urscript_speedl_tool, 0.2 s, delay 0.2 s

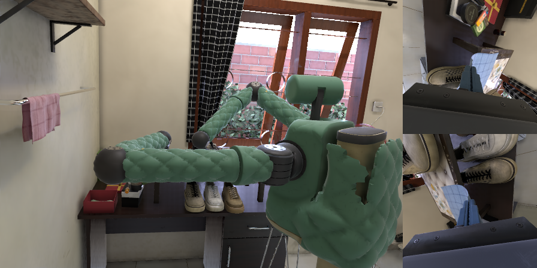R -8 449 1488, -10 76 64, 12 65 -75, 2. L -192 450 1457, -10 76 64, -12 -65 75, 2. Base. Camera 1457, 1 19 98, 100 -6 0

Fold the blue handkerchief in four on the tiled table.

speedl(in_tool([0.004, -0.208, 0.039, -0.98, 0.01, 0.00]), a=5) # right
rq_move(255) # right
speedl(in_tool([-0.004, 0.212, 0.043, 0.97, 0.00, 0.00]), a=5) # left
rq_move(255) # left
set_base([0.000, 0.001, 0.01])
